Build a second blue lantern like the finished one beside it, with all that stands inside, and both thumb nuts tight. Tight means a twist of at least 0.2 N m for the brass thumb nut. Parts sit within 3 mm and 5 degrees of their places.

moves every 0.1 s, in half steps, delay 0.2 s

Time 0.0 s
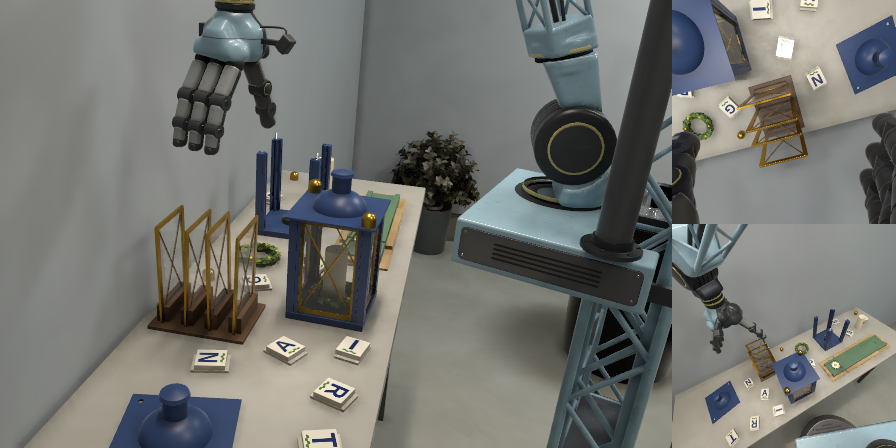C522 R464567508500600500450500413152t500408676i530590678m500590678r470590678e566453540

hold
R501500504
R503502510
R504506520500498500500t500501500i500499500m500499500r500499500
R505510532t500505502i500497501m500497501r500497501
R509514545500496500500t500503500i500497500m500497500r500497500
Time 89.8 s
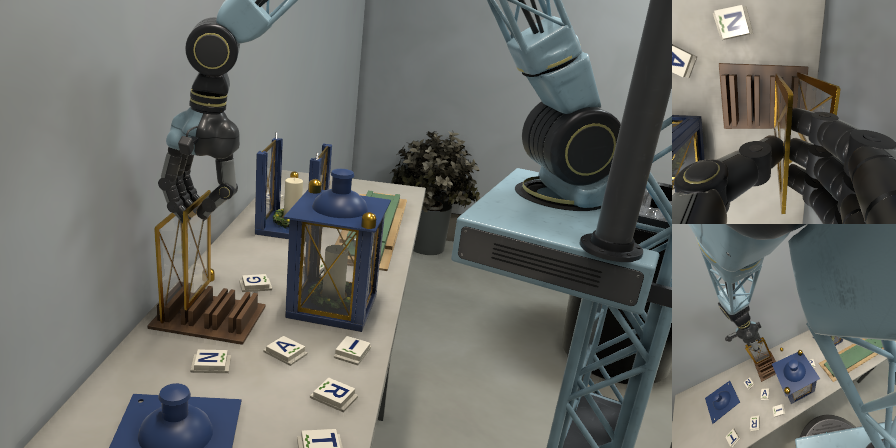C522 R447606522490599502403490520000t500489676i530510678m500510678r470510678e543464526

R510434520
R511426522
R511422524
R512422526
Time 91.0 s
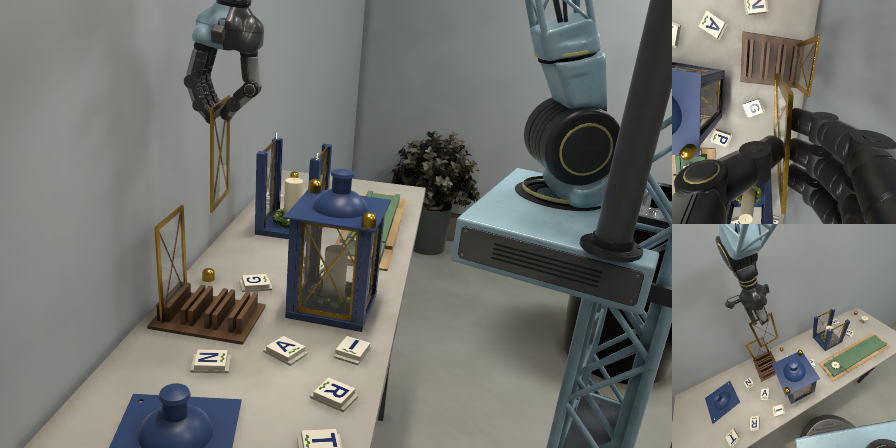C522 R454567540489599501401489512000t500489676i530510678m500510678r470510678e567452535

R520488563499468498500
R521490565501466498500
R521490565502466499500
R523490564500466500500
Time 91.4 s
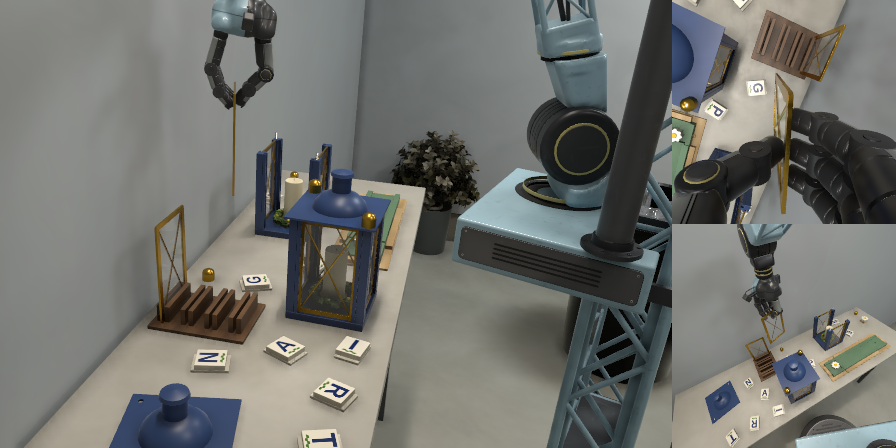C522 R459563554490599498402490484000t500489676i530510678m500510678r470510678e572451539

R523492566500466500500
R522494567500466500500
R523492564500466500500e503500510
R523492564500466500500
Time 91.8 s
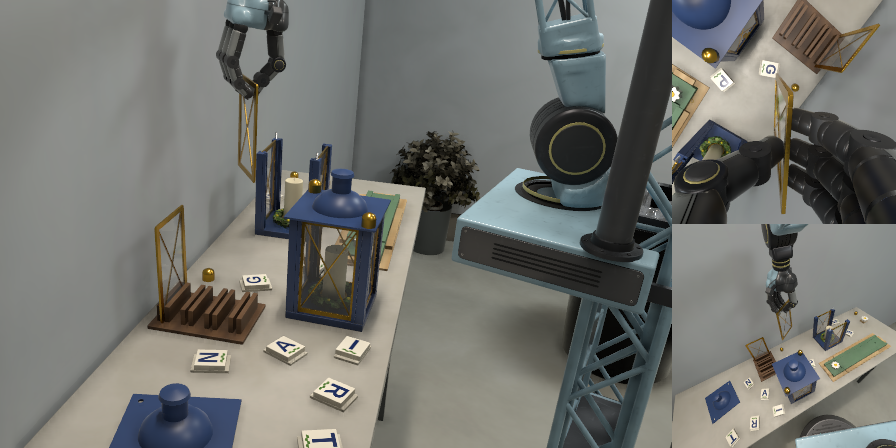C522 R463561568491599495409490459000t500489676i530510678m500510678r470510678e574450543

R523494566502466499500
R524494568502468499500
R523492566499468498500
R521492565500466500500
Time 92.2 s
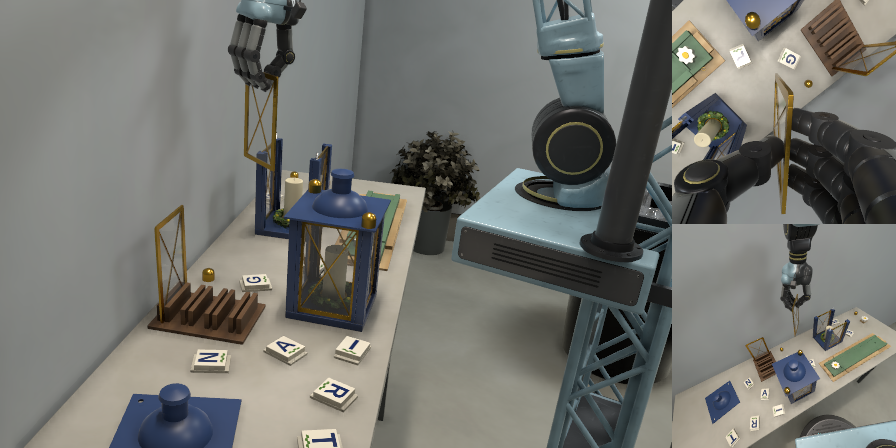C522 R468560582492599493423489437000t500489676i530510678m500510678r470510678e575450546

R519494565502466499500
R523492564502466499500
R523490564500466500500t500525487i500484493m500487494
R523492564500466500500
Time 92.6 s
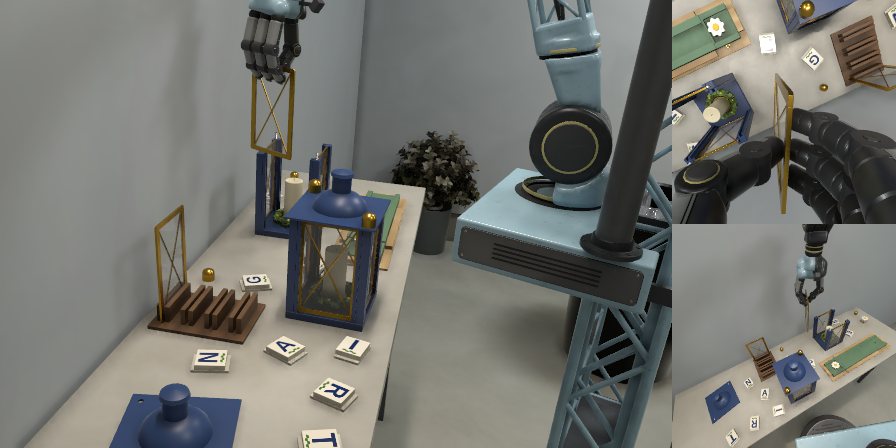C522 R473559596494599492441490420000t500489676i530510678m500510678r470510678e574451550

R523494566500466500500
R522492567500466500500
R522492567502468499500
R520496569502474499500
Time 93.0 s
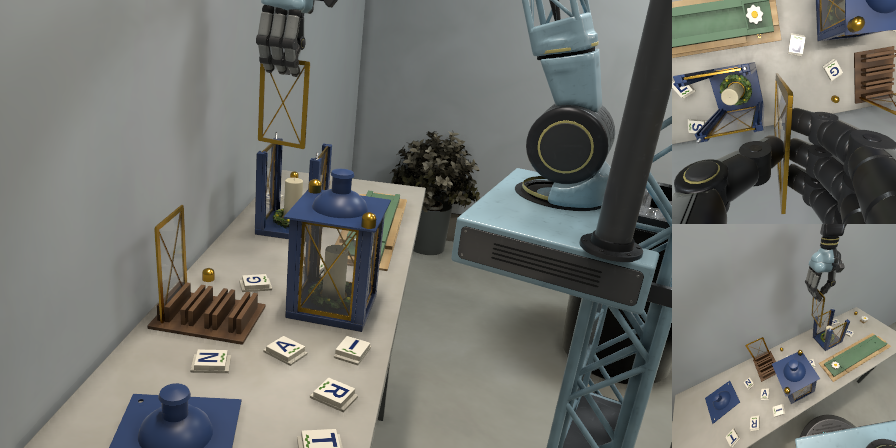C522 R478557610496599490464489407000t500489676i530510678m500510678r470510678e572452556

R519498574500482500500
R519498578
R517500580
R519500578502500499500
